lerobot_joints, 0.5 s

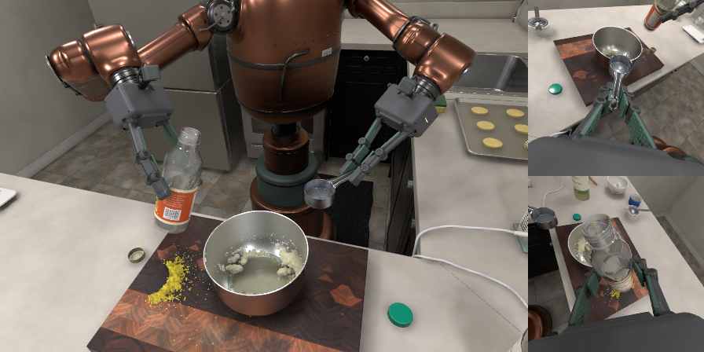R joints 12 70 19 92 -104 74 -42, 602 -552 249, 71 9 -70, 49 -78 39, 64. L joints 75 11 -42 64 86 -66 146, 687 -227 194, 3 -76 -65, -100 -4 1, 16. Torso joints 467. Camera 1071 -592 595, -72 32 -62, 45 89 -7
{"right_j1.pos": 12.3, "right_j2.pos": 70.3, "right_j3.pos": 19.3, "right_j4.pos": 91.5, "right_j5.pos": -104.1, "right_j6.pos": 73.6, "right_j7.pos": -41.7, "right_grip.pos": 46, "left_j1.pos": 75.3, "left_j2.pos": 11.2, "left_j3.pos": -42.0, "left_j4.pos": 64.1, "left_j5.pos": 85.6, "left_j6.pos": -66.3, "left_j7.pos": 146.4, "left_grip.pos": 12, "t1.pos": 467.3}

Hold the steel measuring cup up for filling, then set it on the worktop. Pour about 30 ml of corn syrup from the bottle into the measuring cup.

{"right_j1.pos": 4.8, "right_j2.pos": 68.6, "right_j3.pos": 27.6, "right_j4.pos": 92.0, "right_j5.pos": -109.5, "right_j6.pos": 69.7, "right_j7.pos": -24.4, "right_grip.pos": 42, "left_j1.pos": 75.5, "left_j2.pos": 7.7, "left_j3.pos": -42.4, "left_j4.pos": 54.2, "left_j5.pos": 82.5, "left_j6.pos": -60.7, "left_j7.pos": 144.8, "left_grip.pos": 0, "t1.pos": 467.4}
